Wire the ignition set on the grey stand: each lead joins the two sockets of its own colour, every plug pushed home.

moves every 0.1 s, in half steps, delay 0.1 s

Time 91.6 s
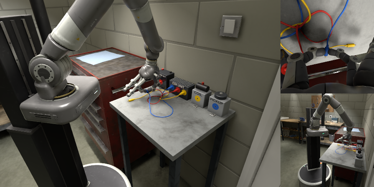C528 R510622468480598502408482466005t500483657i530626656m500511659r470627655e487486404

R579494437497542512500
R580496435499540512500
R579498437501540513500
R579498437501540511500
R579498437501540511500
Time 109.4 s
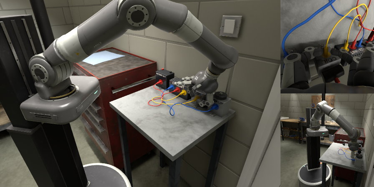C528 R568616439480590539445457571027t500472658i530622659m500523660r470625657e500506383

R459454491501502488500e445430481
R446446502501504475500i500504496r500501500
R439444512501506467500
R441452517499506466500i500504496
R447458521499506466500
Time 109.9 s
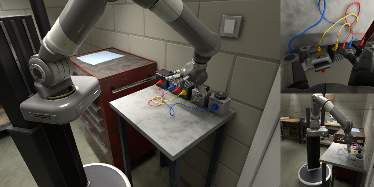C528 R556604437496592540440466573059t500457667i530622660m500540669r470626656e482485379

R449460526501506467500i500505496
R451462526501506465500
R454468525501506465500i500502498
R461472522501504467500
R466476520501504467500
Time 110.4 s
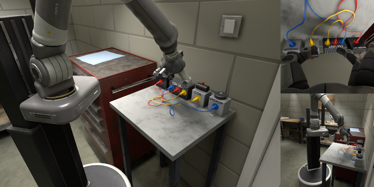C528 R542592444532587538437489577059t500457667i530625657m500540669r470625657e452466384

R475486514502504471500
R488492507501504480500
R497498503501502490500
R499500502
hold
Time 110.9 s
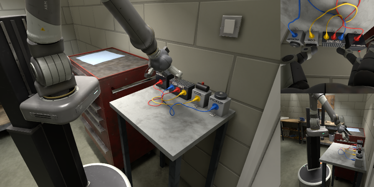C528 R538589446549579537439501579059t500458667i530625657m500540669r470625657e446463384

hold
hold
hold
hold
hold
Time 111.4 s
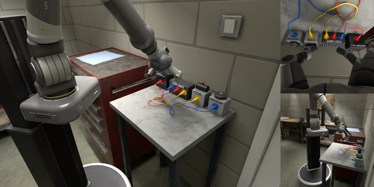C528 R538589447549579537439500579059t500458667i530625657m500540669r470625657e446463383

hold
hold
hold
hold
hold
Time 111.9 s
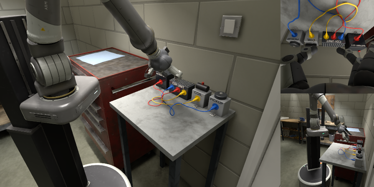C528 R538589447549579537439500579059t500458667i530625657m500540669r470625657e446463383

done
